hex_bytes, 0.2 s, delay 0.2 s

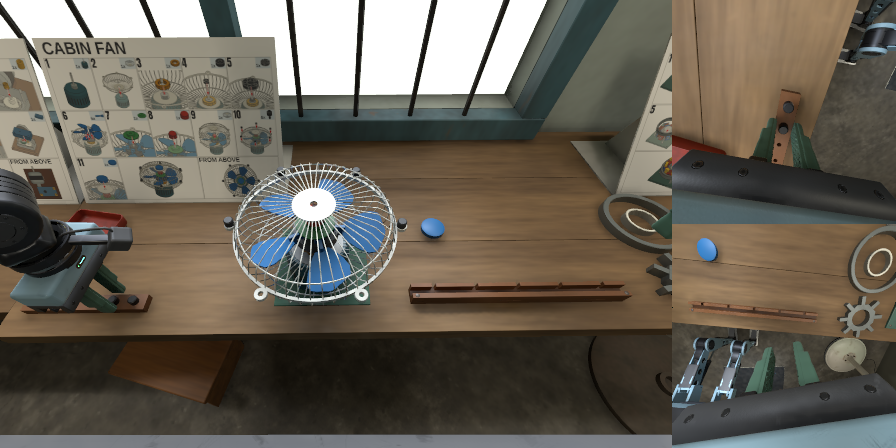R 386 265 210, 0 100 0, 94 0 33, 27. L -356 447 204, 0 100 0, -1 0 -100, 22. Base. Head 0 52. Camera 1261, 0 79 62, 100 0 0

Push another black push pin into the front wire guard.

800800800800800800C248007FF80E800800800FFF800800800800800
